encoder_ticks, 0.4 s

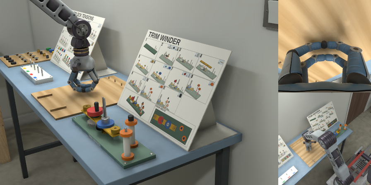R joints 93 29 106 0 45 -143, 284 -535 842, 0 0 -100, 65 76 0, 10, tips 18 -14 130, 18 12 131, -18 6 128, -18 -5 127. Torso joints 300. Base. Camera -1006 -36 1335, 81 -47 -35, -51 -86 -4
3109,2379,3254,2052,2558,420,10,18,-14,130,18,12,131,-18,6,128,-18,-5,127,300,0,0,2048

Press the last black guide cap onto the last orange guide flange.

3209,2346,3235,2052,2611,372,0,19,-7,127,18,1,124,-18,2,125,-18,-1,125,300,0,0,2048
